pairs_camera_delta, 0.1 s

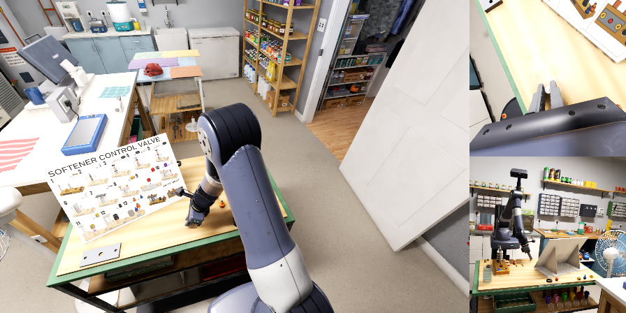R -185 257 779, -47 67 58, -6 -68 73, 12. Base. Camera 759, 0 -73 -68

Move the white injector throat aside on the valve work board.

position x=-1 y=+0 z=+1 rotation rx=+0.0 ry=-0.1 rz=+0.0 grip=+15 | base forward=+0 left=+0 turn_left=+0.0
